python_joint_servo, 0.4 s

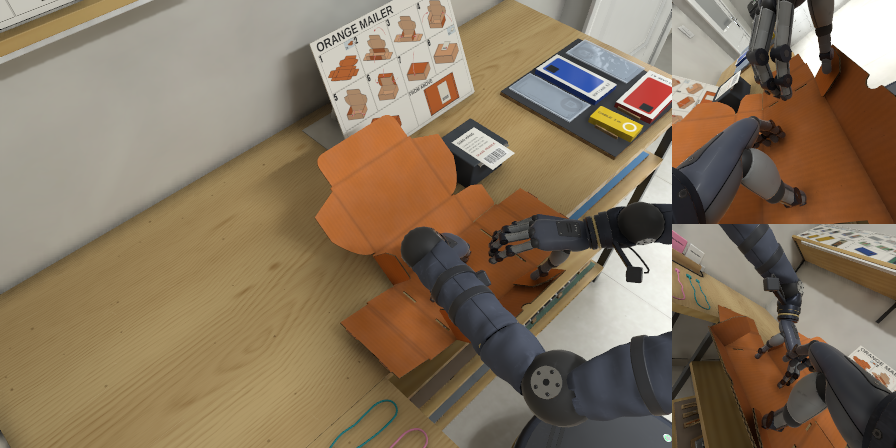R joints -16 11 -32 119 -17 -35 19, 419 -19 926, 46 19 -87, 80 34 50, 84, tips 16 -3 124, 21 97 125, 4 96 125, -13 97 121, -28 98 106. L joints 48 16 -62 62 85 -66 -72, 530 21 867, 0 -2 -100, 16 99 -2, 85, tips 15 4 124, 21 -96 125, 4 -97 125, -12 -97 122, -28 -97 106. Torso joints 826. Base. Camera 406 742 1855, 29 -58 -76, -89 -45 0
right.servo_j([-0.272, 0.198, -0.565, 2.078, -0.302, -0.606, 0.339])
right.gripper.move(0.084)
right.move_thumb(0.016, -0.003, 0.124)
right.move_index(0.021, 0.097, 0.125)
right.move_middle(0.004, 0.096, 0.125)
right.move_ring(-0.013, 0.097, 0.121)
right.move_little(-0.028, 0.098, 0.106)
left.servo_j([0.831, 0.286, -1.076, 1.075, 1.478, -1.146, -1.251])
left.gripper.move(0.085)
left.move_thumb(0.015, 0.004, 0.124)
left.move_index(0.021, -0.096, 0.125)
left.move_middle(0.004, -0.097, 0.125)
left.move_ring(-0.012, -0.097, 0.122)
left.move_little(-0.028, -0.097, 0.106)
torso.move(0.826)
base.move(0.000, 0.000, 0.000)

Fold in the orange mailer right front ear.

right.servo_j([-0.251, 0.287, -0.547, 2.116, -0.219, -0.587, 0.346])
right.gripper.move(0.086)
right.move_thumb(0.016, -0.005, 0.124)
right.move_ring(-0.013, 0.097, 0.122)
right.move_little(-0.027, 0.098, 0.106)
left.servo_j([0.824, 0.272, -1.072, 1.032, 1.489, -1.142, -1.289])
left.gripper.move(0.069)
left.move_thumb(0.011, -0.004, 0.125)
left.move_middle(0.003, -0.093, 0.126)
left.move_ring(-0.012, -0.096, 0.122)
